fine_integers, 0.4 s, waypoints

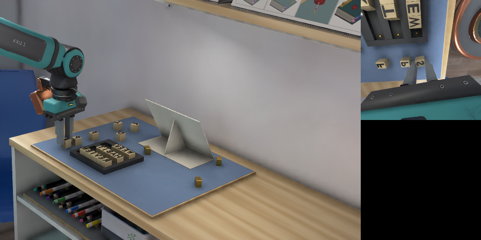R 544 63 816, 0 0 -100, -99 -12 0, 21. Camera -392 -1174 1490, 70 61 -36, 68 -73 7
54445,6258,81594,23514,-20826,67,2075

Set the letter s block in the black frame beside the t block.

54870,5406,85001,23262,-21059,20,0
